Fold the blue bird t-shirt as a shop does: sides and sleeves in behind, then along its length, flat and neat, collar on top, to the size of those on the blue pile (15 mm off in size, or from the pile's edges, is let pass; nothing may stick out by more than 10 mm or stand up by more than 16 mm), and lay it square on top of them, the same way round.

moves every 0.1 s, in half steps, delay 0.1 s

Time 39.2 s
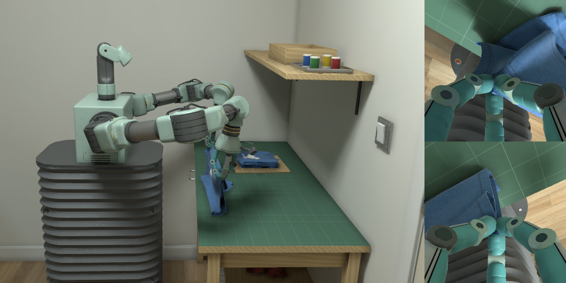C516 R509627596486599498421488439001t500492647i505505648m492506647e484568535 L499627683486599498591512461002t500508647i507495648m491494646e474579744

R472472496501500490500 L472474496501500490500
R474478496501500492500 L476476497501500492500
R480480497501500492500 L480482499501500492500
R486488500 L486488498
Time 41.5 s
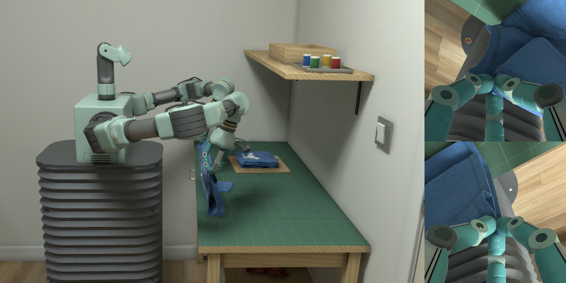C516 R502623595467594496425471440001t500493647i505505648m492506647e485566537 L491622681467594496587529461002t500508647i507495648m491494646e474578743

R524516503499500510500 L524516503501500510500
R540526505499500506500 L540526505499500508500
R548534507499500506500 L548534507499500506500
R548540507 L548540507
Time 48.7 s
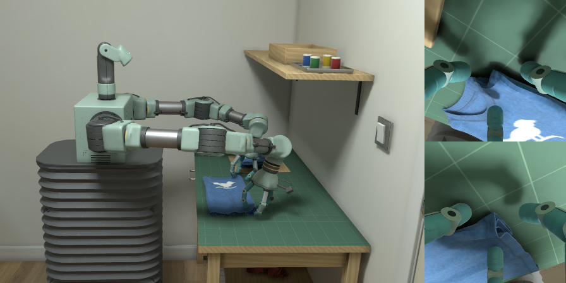C516 R541660600471596496424474440053t500465647i530517647m470517647e499588565 L531660687470595497588526461055t500537647i531483646m470483646e486594722

R500474498501500492500 L501474504501500492500t500498499
R500464498501500490500 L500464502501500490500
R496456497502500486500 L496456501502500486500
R494450499502500482500 L492450499502500482500t500499500
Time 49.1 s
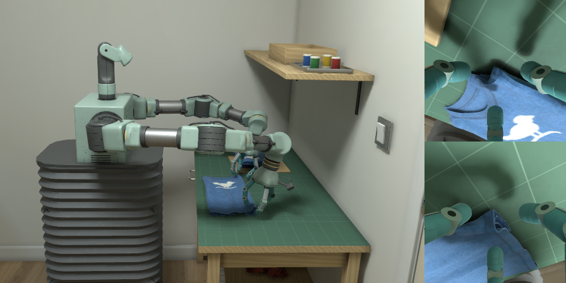C516 R542655600476597496423479440053t500465647i530517647m470517647e499584562 L532655687476597498590521461054t500536646i531483646m470483646e485591725

R488442498503500476500 L488442498501500476500
R486442498503500476500 L488440498501500476500
R486444498503500478500 L486444498503500478500
R488458498502500486500 L488460498502500486500
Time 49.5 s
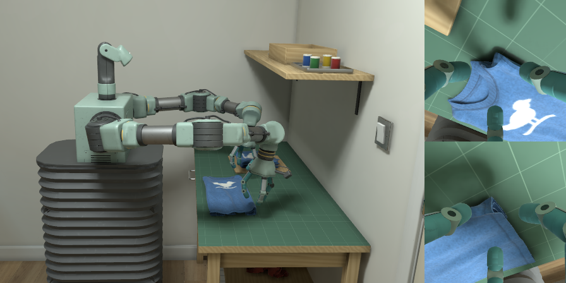C516 R541647599488599498421489439053t500465647i530517647m470517647e495578553 L531647687488599499592511461054t500535646i531483646m470483646e482586732

L492476499501500492500
hold
hold
hold
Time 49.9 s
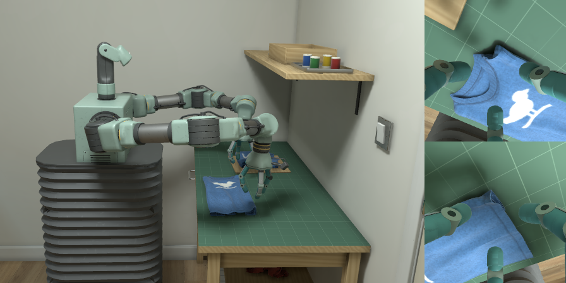C516 R541643599493600499421493439053t500465647i530517647m470517647e494577551 L530643687492600499592507462054t500535646i531483646m470483646e481585734

hold
R495498505500496498500 L495498495500496500500
R496498512502490498500 L491498491500490498500
R498500518502484498500 L486500482500484498500
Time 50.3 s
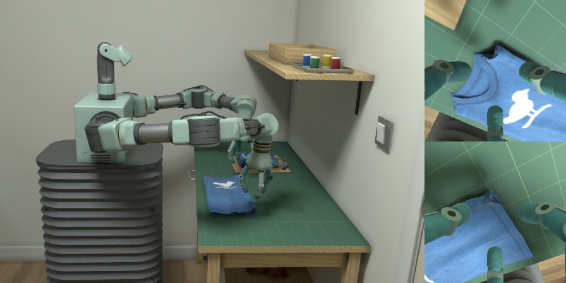C516 R540643600493600499421494439053t500465647i530517647m470517647e494577551 L530643687492600499593507463054t500535646i531483646m470483646e481585734

R497500524502478500500 L481500477500478498500e505522495
R496502532502470500500 L474502470500470498500e505526495
R495502538502464500500 L471502464500464498500e505522493
R496504542502460498500 L467504459500460498500e505518491
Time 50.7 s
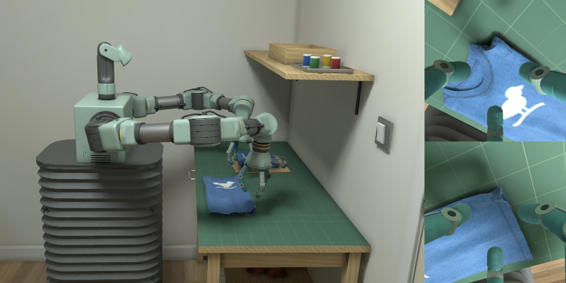C516 R540644604493600499431495428053t500465647i530517647m470517647e495577555 L527644683494600499597506476054t500535646i531483646m470483646e481588734

R496502544502458498500 L464504455500458498500e508522487
R496502546502456498500 L462504452500456498500
R495500548502454498500 L462502452500454498500
R495504548502454500500 L464504455500454498500
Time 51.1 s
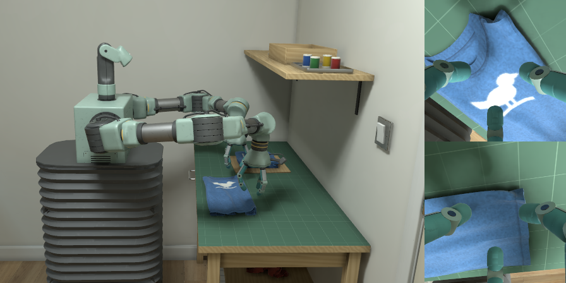C516 R540645613494600499454496411053t500465647i530517647m470517647e497577560 L521645674496600498600504504054t500535646i531483646m470483646e482592732

R495504548502454500500 L464504455502454498500
R495504548502454500500 L464502453502454498500
R495504548502454498500 L462504452500454498500
R496504546504456499500 L464502453501454496500
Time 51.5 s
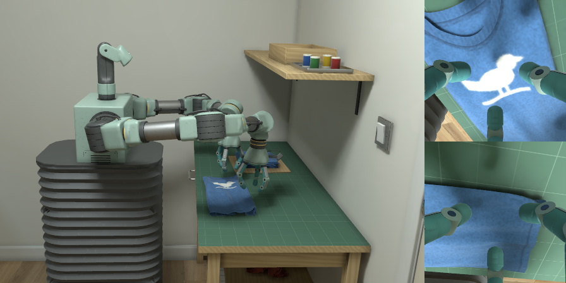C516 R540646620494600498477497403053t500465647i530517647m470517647e499577567 L516646667497600498596503528054t500535646i531483646m470483646e483595729

R496504546504456499500 L462504452500454498500
R496502546504456499500 L464502453500454498500
R495502548502454498500 L464504453500454498500
R495502548502454498500 L464504455500454498500
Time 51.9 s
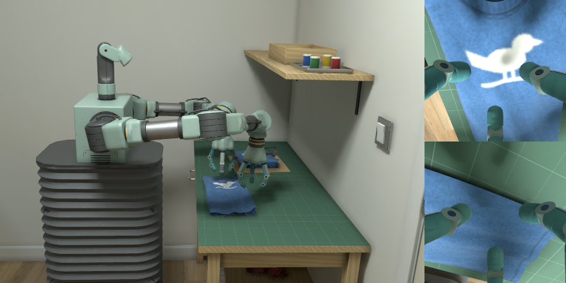C516 R539647628495600499503499400053t500465647i530517647m470517647e500577574 L510647659500600498585502553054t500535646i531483646m470483646e485599724

R493504548502454498500 L464504453501454496500
R494504546502456500500 L462504452500454498500
R496504546502456500500 L462504452502456498500
R496502544502458498500 L464502455502458498500e510512459
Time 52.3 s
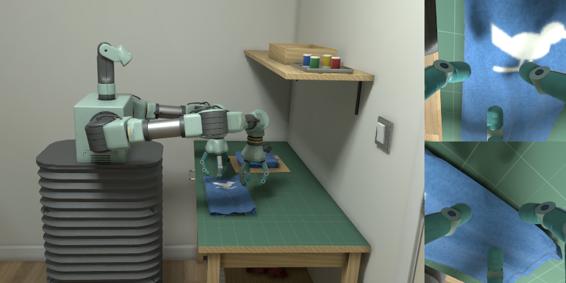C516 R539648636496600499530500405053t500465647i530517647m470517647e500578581 L504648651502600498567500574054t500535646i531483646m470483646e487603718

R496502542502460498500 L468502457500460498500e509506461
R495502536502464498500 L471502464500464498500e508498469
R496502532502470500500 L476504468500470498500e507494475
R497500524502476500500 L481500477500476498500e505498476
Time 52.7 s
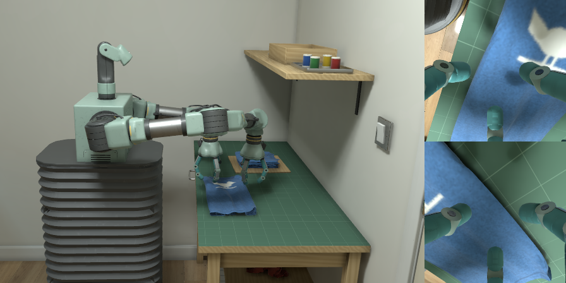C516 R539649643497600499552501414053t500465647i530517647m470517647e500578587 L499649644503600500548499588054t500535646i531483646m470483646e489603711

R498498518502482500500 L484500482500482500500e503504480
L489498490500490500500e501504492
hold
hold
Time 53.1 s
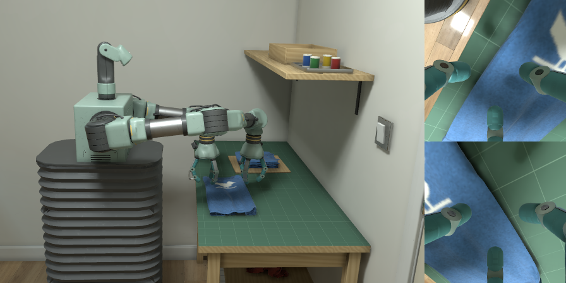C516 R539649646497600500560502420053t500465647i530517647m470517647e500579589 L496649641503600500539498592054t500535646i531483646m470483646e489603709

hold
hold
R496504499 L498504500
R498510500 L498512500
R498520500 L498520500
